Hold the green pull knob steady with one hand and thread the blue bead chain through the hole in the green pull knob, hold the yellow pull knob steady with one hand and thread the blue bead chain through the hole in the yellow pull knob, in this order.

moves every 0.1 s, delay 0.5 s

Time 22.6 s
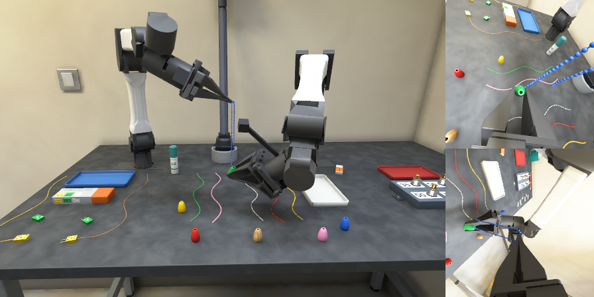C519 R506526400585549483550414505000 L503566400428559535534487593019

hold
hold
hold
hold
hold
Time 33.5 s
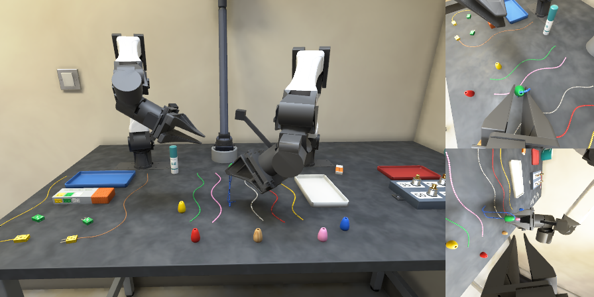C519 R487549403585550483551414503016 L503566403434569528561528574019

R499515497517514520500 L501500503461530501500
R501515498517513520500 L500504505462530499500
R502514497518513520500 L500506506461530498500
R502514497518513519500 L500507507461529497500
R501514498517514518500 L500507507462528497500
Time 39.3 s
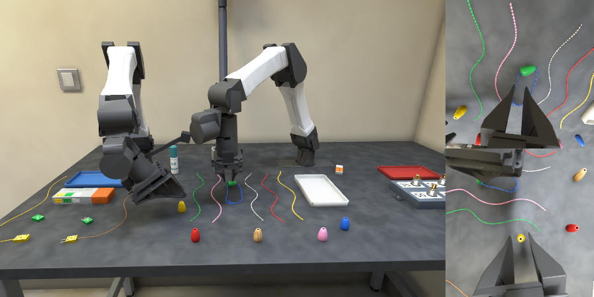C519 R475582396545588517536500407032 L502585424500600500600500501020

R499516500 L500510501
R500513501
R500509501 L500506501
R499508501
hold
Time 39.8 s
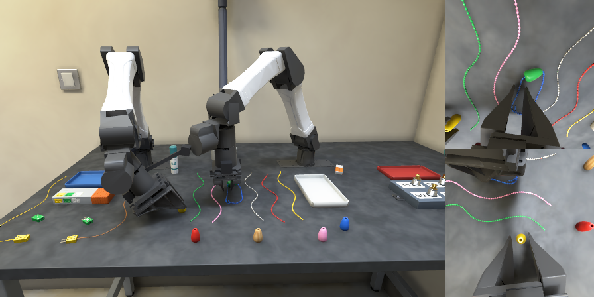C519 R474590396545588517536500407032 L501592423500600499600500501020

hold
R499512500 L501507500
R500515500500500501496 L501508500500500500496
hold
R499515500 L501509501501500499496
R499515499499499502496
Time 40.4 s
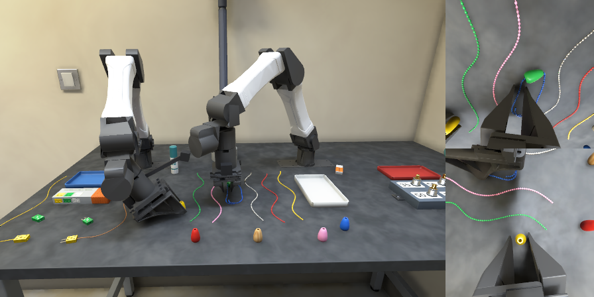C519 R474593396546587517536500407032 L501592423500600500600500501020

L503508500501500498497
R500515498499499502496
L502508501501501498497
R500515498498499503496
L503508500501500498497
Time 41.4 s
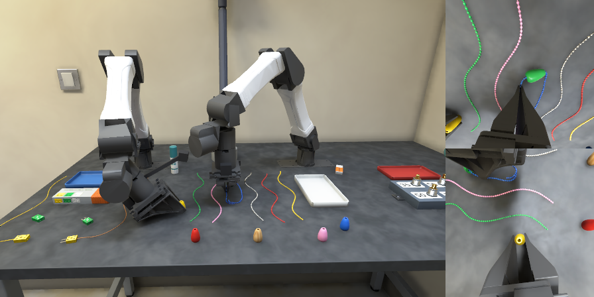C519 R475593397548586518535500406019 L500592423498600499600502500000

L502493499500499501500
L500490499498499506500
L499487499495497513500
L499487498493495522500
L498488498492494528500
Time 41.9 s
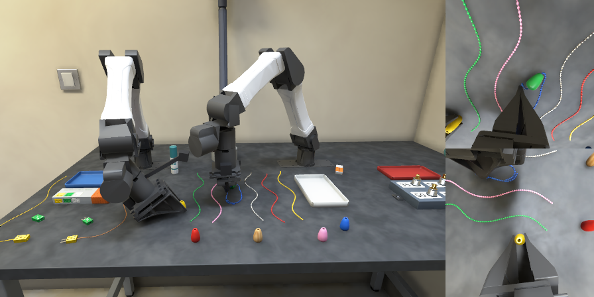C519 R475593397548586518535500406019 L500592423499600500600501500000

R498512499 L499489499491493532500
R498507499 L499490500491493533500
R498501499 L499490500491493534500
R500493500500499503500 L498489500491493533500
R504485502501500501500 L499488500491494530500
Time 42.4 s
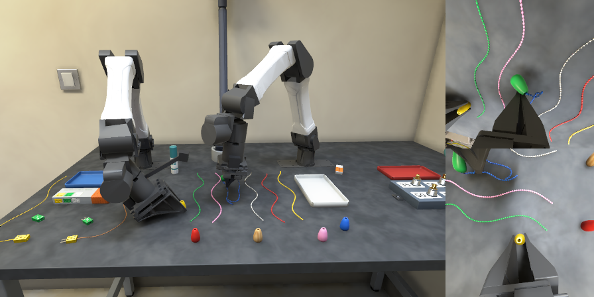C519 R475593397548586518535500406019 L500587423478597493597522505000

R508479504502500498500 L500486501492495526500
R513478508504501495500 L500484501495496520500
R519479512507501492500 L501482501497498514500
R524484517510501490500 L500480501498499507500
R527488520511501490500 L499478501
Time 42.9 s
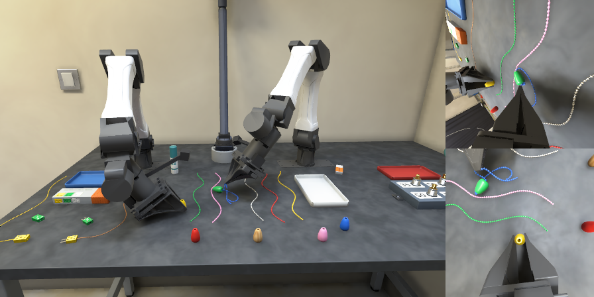C519 R475592397547586520536502407019 L500583422433569474570571508000

R526493519509500491500 L500475500
R523497517506500494500 L500473499
R520499515504501496500 L499472500
R518499514503501498500 L499472501
R517498513 L499471501
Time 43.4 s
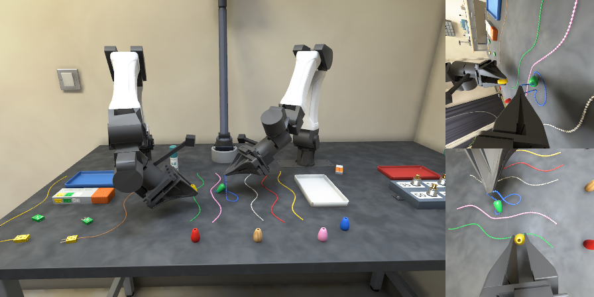C519 R484583403556578528535508407019 L500575422420549466550586505000

R516498511 L500472500
R514498511 L500477500
R512499510 L499483500
R509499508 L499490500
R507499505
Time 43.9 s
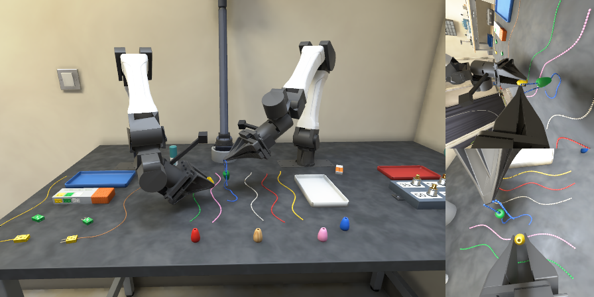C519 R494582411562570534535514407019 L500563422420549466551586506000

R505498503 L499496501
hold
hold
hold
hold
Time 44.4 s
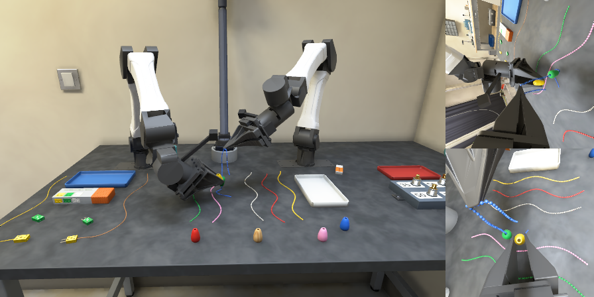C519 R499582415562570534535514407019 L500556422420549466551586506000

hold
hold
hold
hold
hold
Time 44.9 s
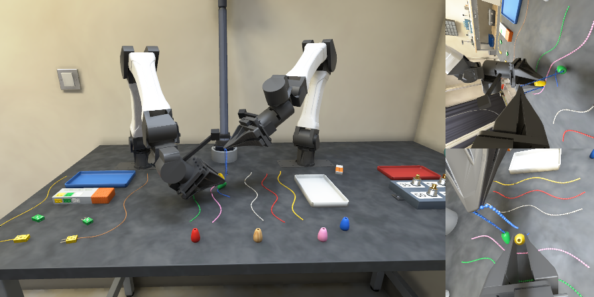C519 R500582415562570534535514407019 L500556422420549466551586506000

hold
hold
hold
hold
hold
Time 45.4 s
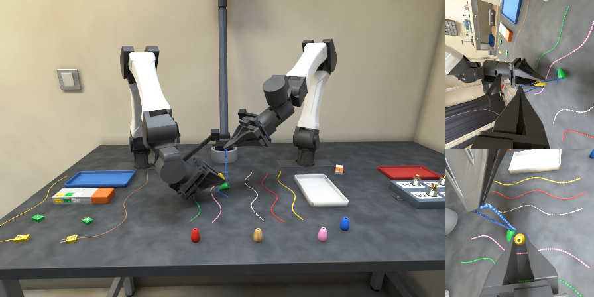C519 R500582415562570534535514407019 L500556422420549466551586506000

hold
hold
hold
hold
hold
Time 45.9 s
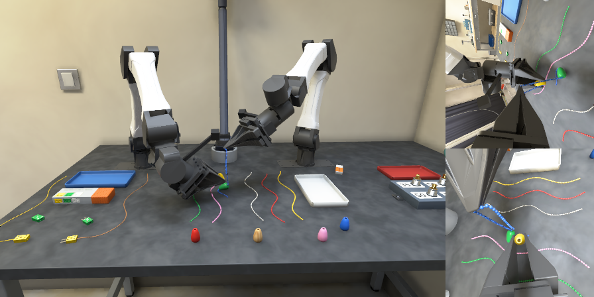C519 R500582415562570534535514407019 L500556422420549466551586506000

hold
hold
hold
hold
hold
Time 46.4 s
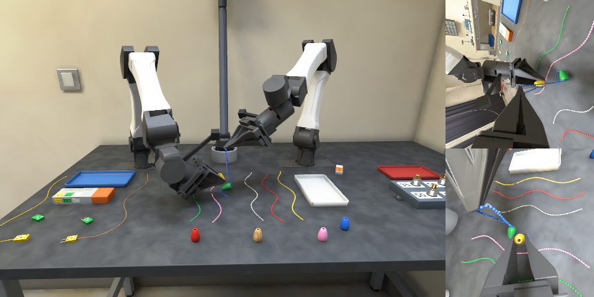C519 R500582415562570534535514407019 L500556422420549466551586506000

hold
hold
hold
hold
hold
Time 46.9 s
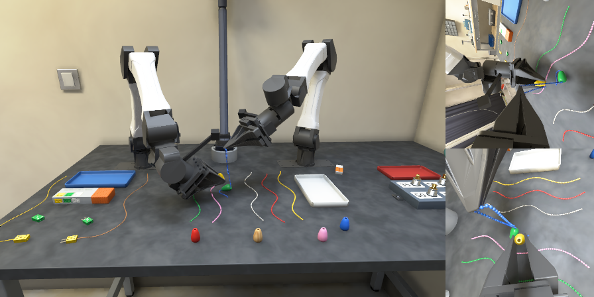C519 R500582415562570534535514407019 L500556422420549466551586506000

hold
hold
hold
hold
hold
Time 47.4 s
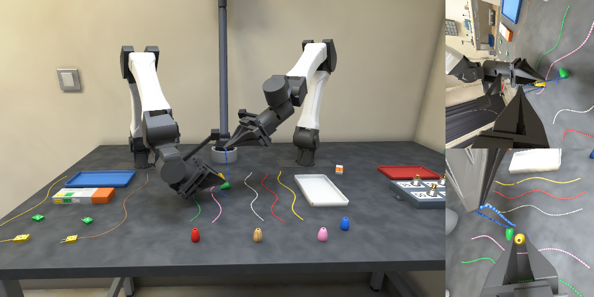C519 R500582415562570534535514407019 L500556422420549466551586506000

hold
hold
hold
hold
hold
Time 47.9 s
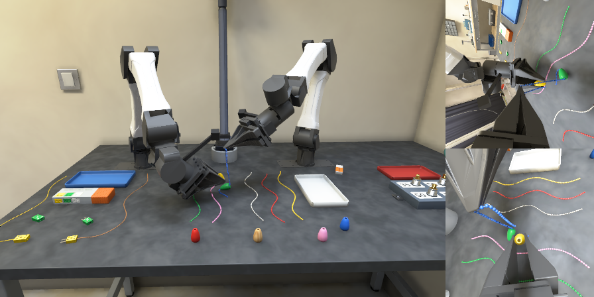C519 R500582415562570534535514407019 L500556422420549466551586506000

hold
hold
hold
hold
hold
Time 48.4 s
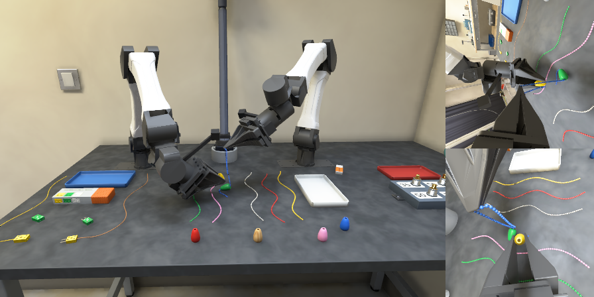C519 R500582415562570534535514407019 L500556422420549466551586506000

hold
hold
hold
hold
hold
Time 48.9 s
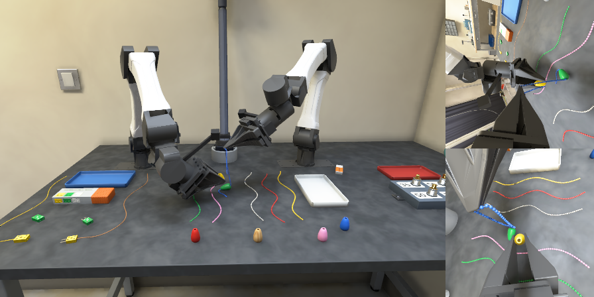C519 R500582415562570534535514407019 L500556422420549466551586506000

hold
hold
hold
hold
hold
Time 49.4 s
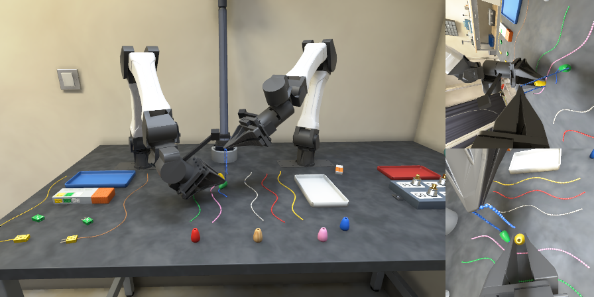C519 R500582415562570534535514407019 L500556422420549466551586506000

hold
hold
hold
hold
hold
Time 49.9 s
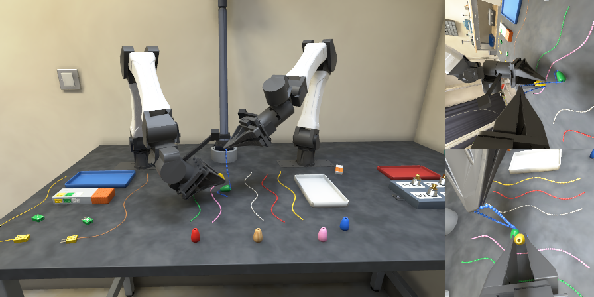C519 R500582415562570534535514407019 L500556422420549466551586506000

hold
hold
hold
hold
hold
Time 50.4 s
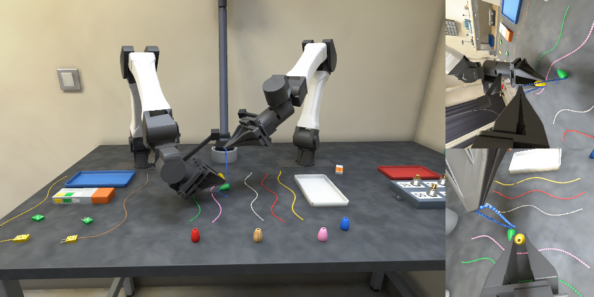C519 R500582415562570534535514407019 L500556422420549466551586506000

hold
hold
hold
hold
hold
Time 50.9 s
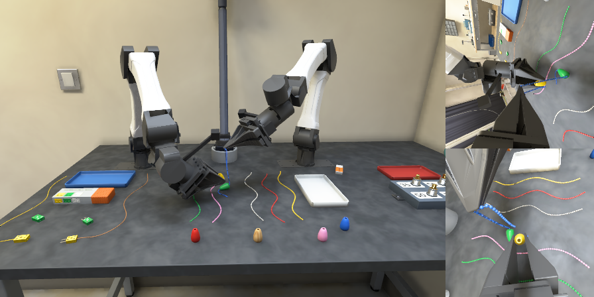C519 R500582415562570534535514407019 L500556422420549466551586506000

hold
hold
hold
hold
hold
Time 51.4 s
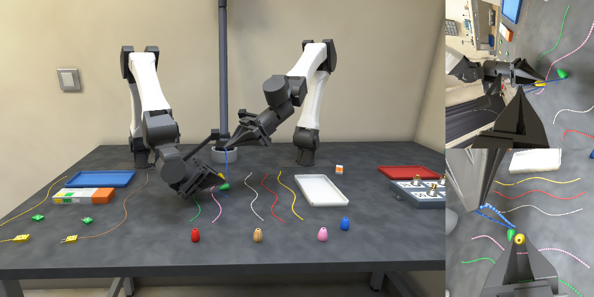C519 R500582415562570534535514407019 L500555422420549466551586506000

hold
hold
hold
hold
hold
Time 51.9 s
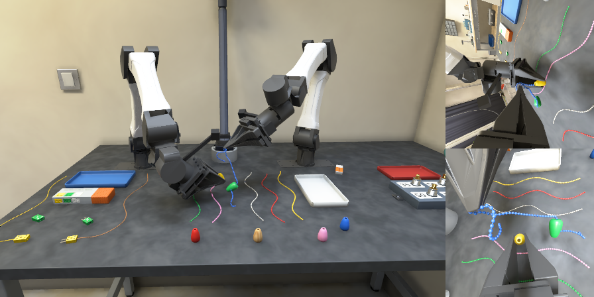C519 R500582415562570534535514407019 L500556422420549466551586506000

hold
hold
hold
hold
hold
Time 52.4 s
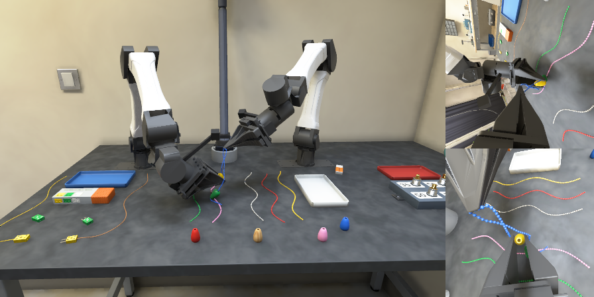C519 R500582415562570534535514407019 L500556422420549466551586506000

hold
hold
hold
hold
hold
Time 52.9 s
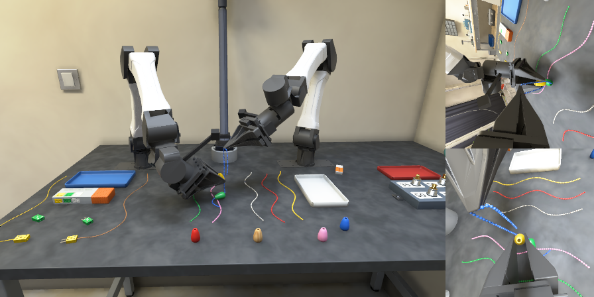C519 R500582415562570534535514407019 L500556422420549466551586506000

hold
hold
hold
hold
hold
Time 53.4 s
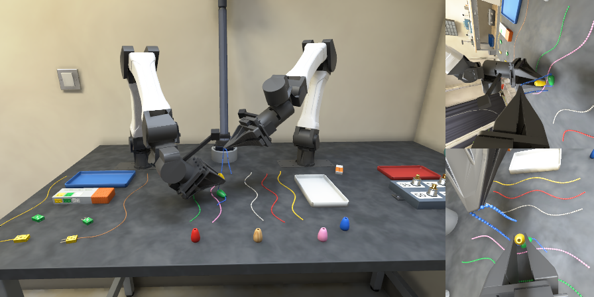C519 R500582415562570534535514407019 L500556422420549466551586506000

hold
hold
hold
hold
hold
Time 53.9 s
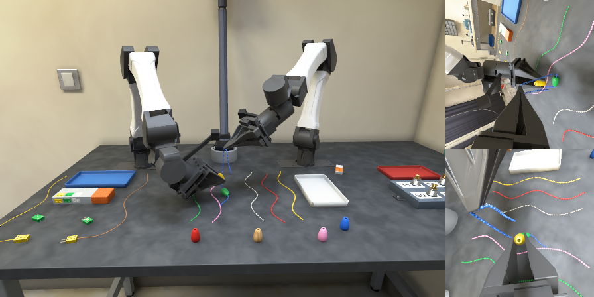C519 R500582415562570534535514407019 L500556422420549466551586506000

hold
hold
hold
hold
hold
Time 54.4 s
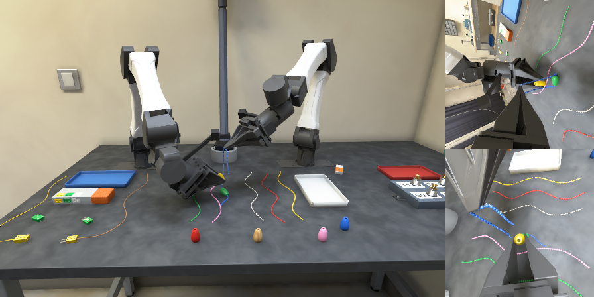C519 R500582415562570534535514407019 L500556422420549466551586506000

hold
hold
hold
hold
hold
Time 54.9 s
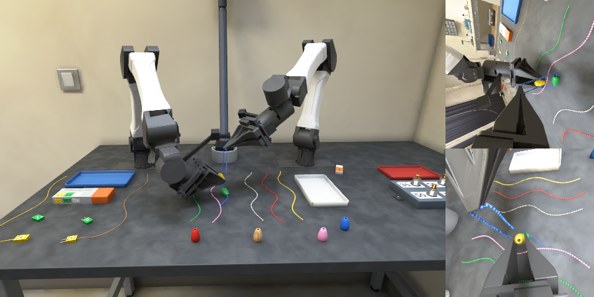C519 R500582415562570534535514407019 L500556422420549466551586506000

hold
hold
hold
hold
hold
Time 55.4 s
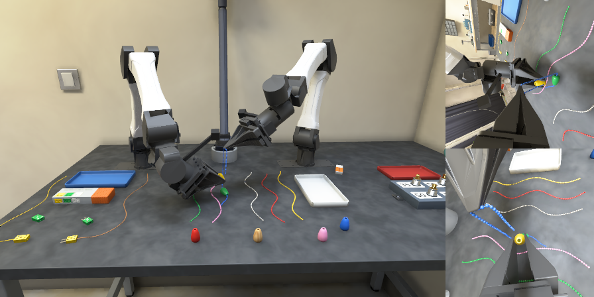C519 R500582415562570534535514407019 L500556422420549466551586506000

hold
hold
hold
hold
hold
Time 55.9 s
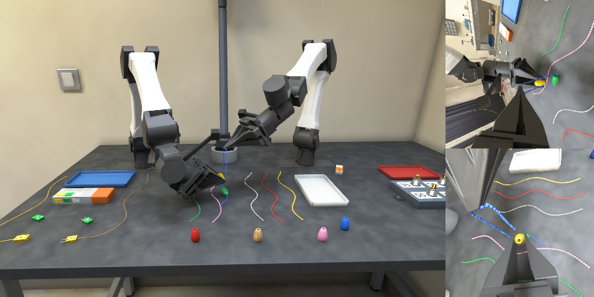C519 R500582415562570534535514407019 L500556422420549466551586506000

hold
hold
hold
hold
hold
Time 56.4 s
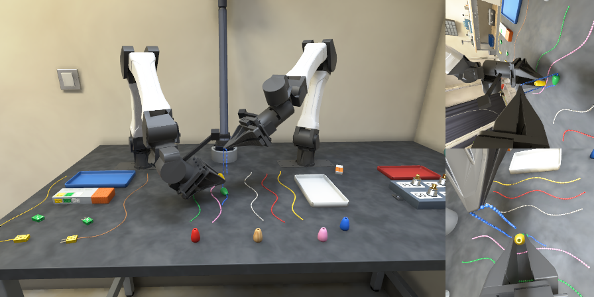C519 R500582415562570534535514407019 L500556422420549466551586506000

hold
hold
hold
hold
hold
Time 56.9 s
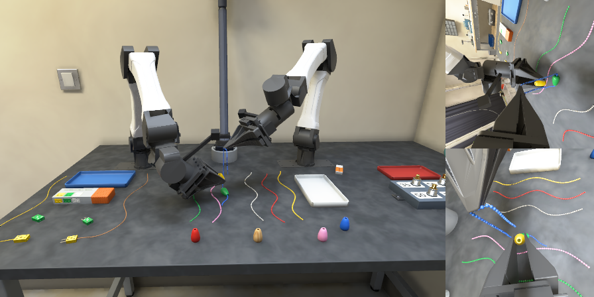C519 R500582415562570534535514407019 L500556422420549466551586506000

R501499501
R504499502 L499496500
R508500503 L499495500
R510500504 L500493500
R509500504 L500493500
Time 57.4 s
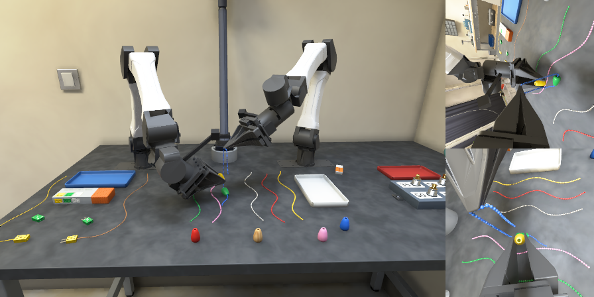C519 R500582415562570534535514407019 L500556422420549466551586506000

R506500503 L499493501
R504499503 L499493501
R503498503 L499493500
R503498504 L499494499
hold
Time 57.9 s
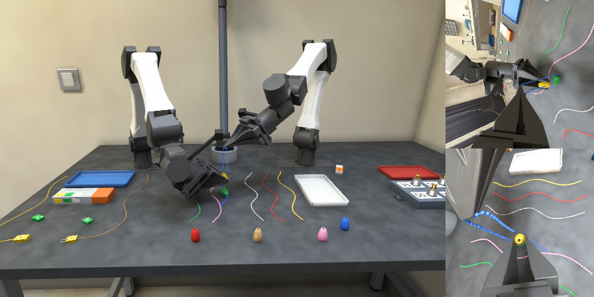C519 R503582416562570534535513407019 L500554422420549465550586505000

hold
hold
L500498501
hold
hold
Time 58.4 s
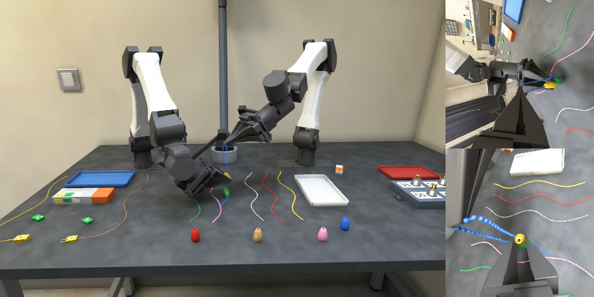C519 R504582418562570534535514407019 L500552422420549465550586505000

hold
hold
hold
hold
hold
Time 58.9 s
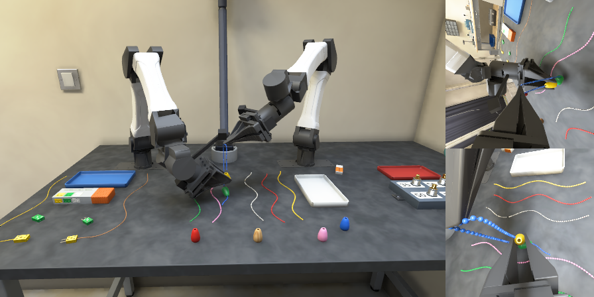C519 R504583418562570534535514407019 L500552422420549465550586505000

hold
hold
hold
hold
hold
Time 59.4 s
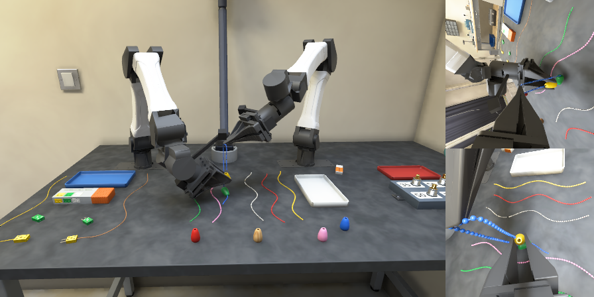C519 R504583418562570534535514407019 L500552422420549466550586505000

hold
hold
hold
hold
hold
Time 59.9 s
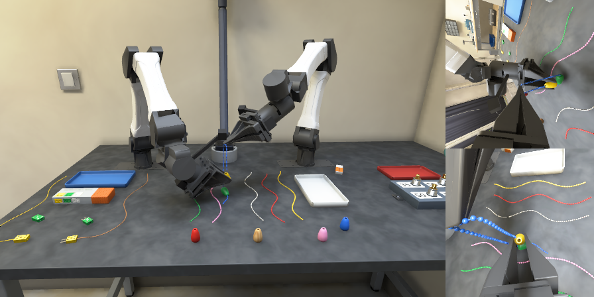C519 R504583418562570534535514407019 L500552422420549466550586505000

hold
hold
hold
hold
hold
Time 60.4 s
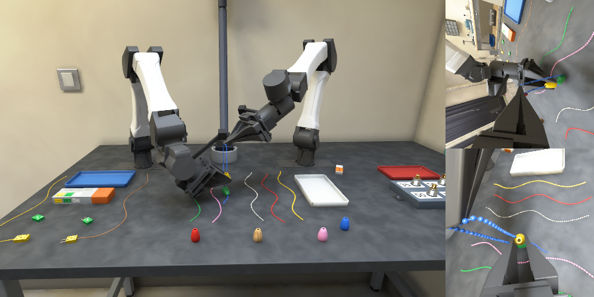C519 R504583418562570534535514407019 L500552422420549466550586505000

hold
hold
hold
hold
hold
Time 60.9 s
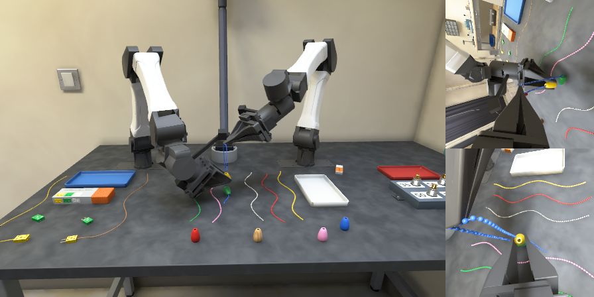C519 R504583418562570534535514407019 L500552422420549466550586505000

hold
hold
hold
hold
hold
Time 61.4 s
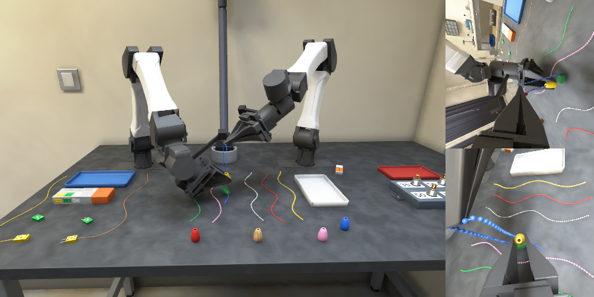C519 R504583418562570534535514407019 L500552422420549466550586505000

hold
hold
hold
hold
hold
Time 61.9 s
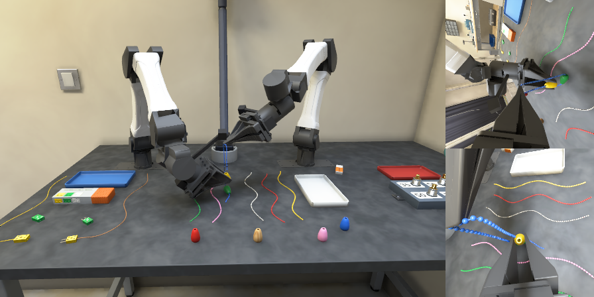C519 R504583418562570534535514407019 L500552422420549466550586505000

hold
hold
hold
hold
hold
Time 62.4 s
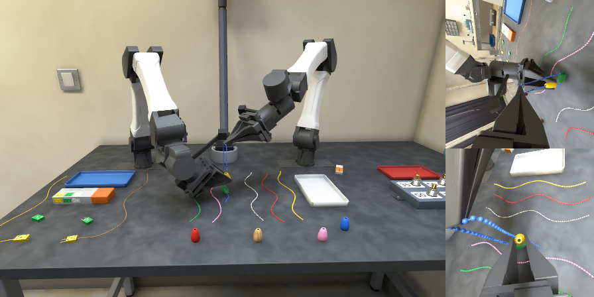C519 R504583418562570534535514407019 L500552422420549465550586505000

hold
hold
hold
hold
hold
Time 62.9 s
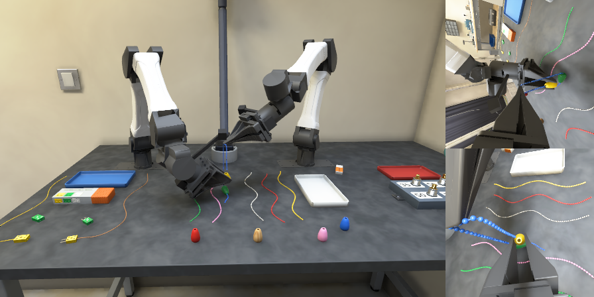C519 R504583418562570534535514407019 L500552422420549465550586505000

hold
hold
hold
hold
hold
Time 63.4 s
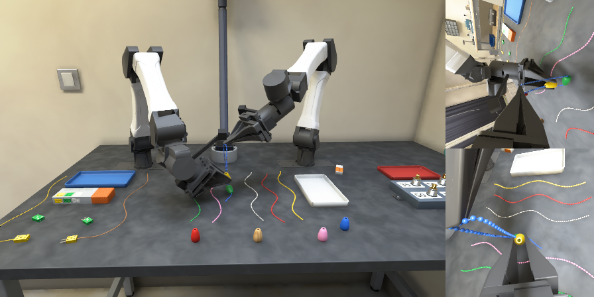C519 R504583418562570534535514407019 L500552422420549465550586505000

hold
hold
hold
hold
hold
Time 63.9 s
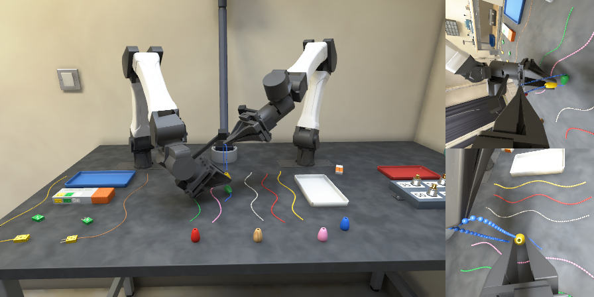C519 R504583418562570534535514407019 L500552422420549465550586505000

hold
hold
hold
hold
hold
